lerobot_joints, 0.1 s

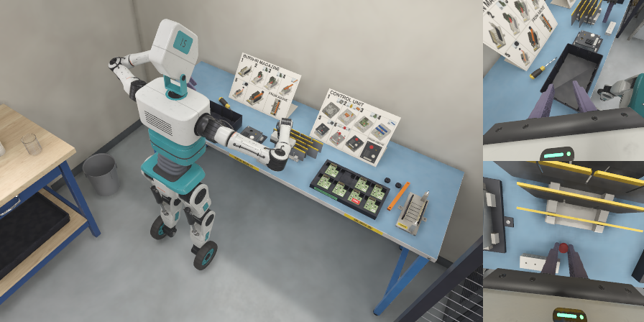R joints 44 81 -56 108 -99 81 24, 376 -436 23, 0 0 -100, 3 -100 0, 22. L joints 67 70 -41 139 -82 79 13, 366 159 251, 33 -47 -82, -82 -57 0, 48. Torso joints 404. Base. Camera -896 -994 1505, 57 36 -74, 57 -82 4
{"right_j1.pos": 44.3, "right_j2.pos": 81.5, "right_j3.pos": -56.0, "right_j4.pos": 108.2, "right_j5.pos": -99.5, "right_j6.pos": 81.3, "right_j7.pos": 24.0, "right_grip.pos": 17, "left_j1.pos": 67.4, "left_j2.pos": 70.1, "left_j3.pos": -41.1, "left_j4.pos": 138.8, "left_j5.pos": -81.6, "left_j6.pos": 79.3, "left_j7.pos": 13.0, "left_grip.pos": 37, "t1.pos": 404.2, "forward.pos": 0.0, "left.pos": 0.0, "turn_left.pos": 0.0}

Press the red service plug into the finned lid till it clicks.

{"right_j1.pos": 47.0, "right_j2.pos": 82.0, "right_j3.pos": -53.7, "right_j4.pos": 109.9, "right_j5.pos": -97.4, "right_j6.pos": 85.9, "right_j7.pos": 24.8, "right_grip.pos": 0, "left_j1.pos": 67.4, "left_j2.pos": 70.2, "left_j3.pos": -41.1, "left_j4.pos": 138.8, "left_j5.pos": -81.6, "left_j6.pos": 79.3, "left_j7.pos": 13.0, "left_grip.pos": 37, "t1.pos": 404.3, "forward.pos": 0.0, "left.pos": 0.0, "turn_left.pos": 0.0}
